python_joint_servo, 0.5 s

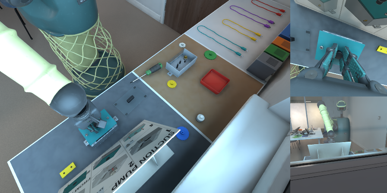R joints 144 26 -4 105 -30 -38 15, 701 -439 84, 0 0 -100, -17 -99 0, 18. Torso joints 531. Camera 960 -454 645, -28 37 -89, 80 60 -1
arm.servo_j([2.505, 0.456, -0.062, 1.836, -0.532, -0.668, 0.270])
arm.gripper.move(0.018)
torso.move(0.531)

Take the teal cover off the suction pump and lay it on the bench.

arm.servo_j([2.554, 0.497, -0.114, 1.851, -0.549, -0.680, 0.226])
arm.gripper.move(0.000)
